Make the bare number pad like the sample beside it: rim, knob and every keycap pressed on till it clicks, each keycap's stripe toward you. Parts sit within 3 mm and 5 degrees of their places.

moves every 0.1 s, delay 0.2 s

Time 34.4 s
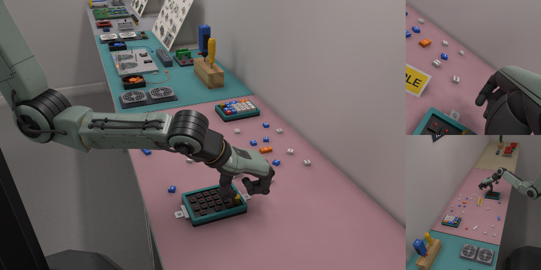C533 R521643403509600503596490528031t520522630i521593635m508552589r487548580e407594414

R501513501t502501499i501498497
R501503501t502505498i501495495
R500492503501499499500t502509498i502492496
R495487510500495498500t501511499i501490498
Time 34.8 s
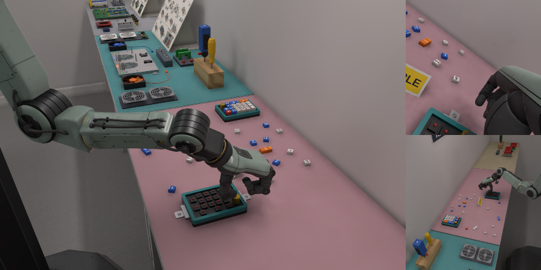C533 R521643403508600502596491528031t521522630i521591633m508552589r487548580e407594414

R485490518500490499500t500499499i500500499
R476496528500484501500t500499499i500499499m500500498r500500498
R471499535500480501500t500494500i500498500m500500501r500500501
R469501541500477502500t500500501m500500501r500500501
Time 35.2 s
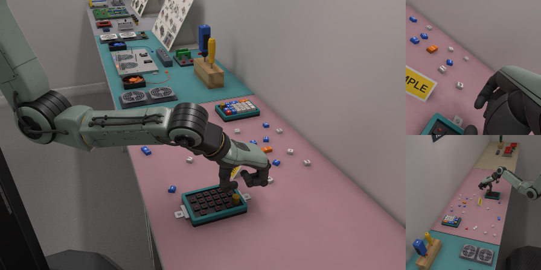C533 R517639409509600503592491538020t522529628i522585630m508552589r487548580e404596416

R467502544499475502500t500504501i500496501r500500501
R465504544499475502500
R465508544499476502500t500505499i500498500
R468512540499478502500
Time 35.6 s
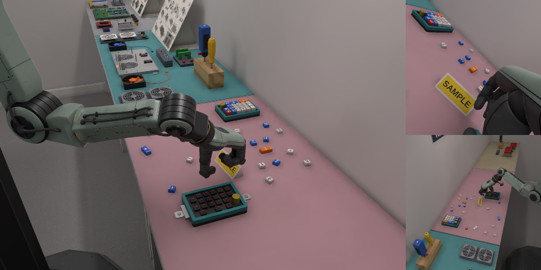C533 R503640428506600504573493568019t522529629i523581631m508552590r487548580e397597420

R474513533500481502500t500500499i500497499m500500499r500500499
R481512524500486502500t500498500i500499500m500501500r500499500
R488509515500491501500r500500501
R494504508500495501500t500501500i500499500m500500499r500500499
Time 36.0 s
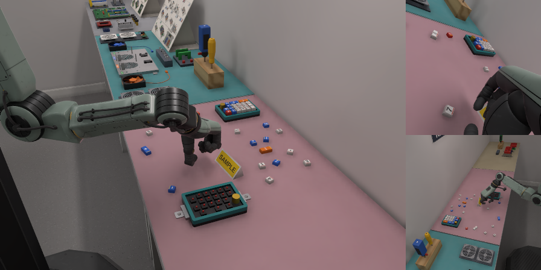C533 R490645444503600503549496587014t522532628i523579630m508552589r487548579e393598422

R498501503t500501500i500501500m500499500r500501500
R500500500i500500499
Rt500501500i500501500m500500501
R500501500i500498500
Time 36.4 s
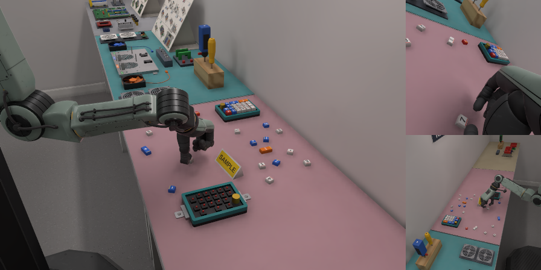C533 R488646447501600503543497590014t522532628i523579630m508552589r487549579e393598423

R498503501t500504501i500496501
R496507502500501500500t500504500
R496510502t500504500
R497510501t500502500
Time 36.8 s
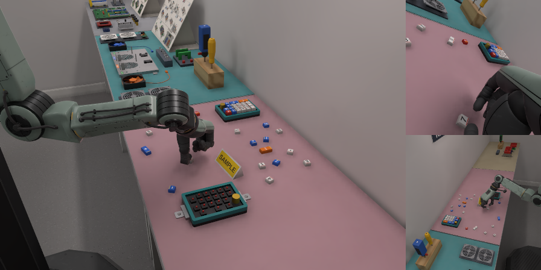C533 R487647447501600503543497590011t522534629i523577631m508552590r487549580e392598423

R499508500t500500499i500497499m500500499r500500499
R500505500t500499500i500499500m500501500r500499500
R500502500m499500500
Rt500502500i500499499m500500499
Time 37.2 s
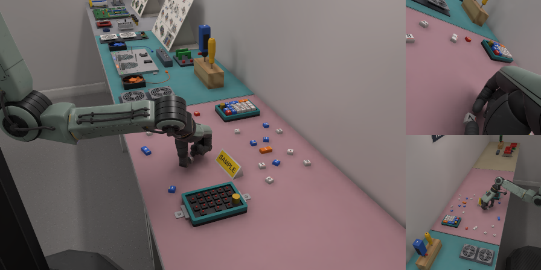C533 R486651448501600503544497590007t522537628i524574631m508552589r487549579e391599423

Rt500502500i500501500m500500501
Rm500500501
Ri500499500m500500501
Rt500504500i501495500
hold
Rt500504500i500495500
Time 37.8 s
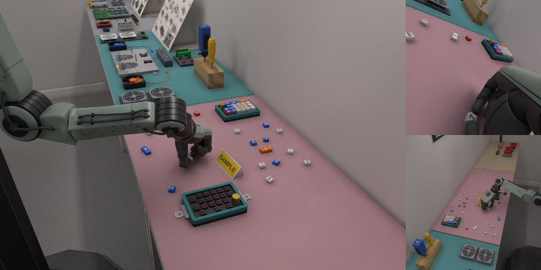C533 R486652448501600503544497590006t522538628i524574631m508552590r487548580e391599423

Rt500499499i500499499
Rt500501499i500497498m500500498r500501499
Rt501504498i501495497m500499496r500500496
Rt501506498
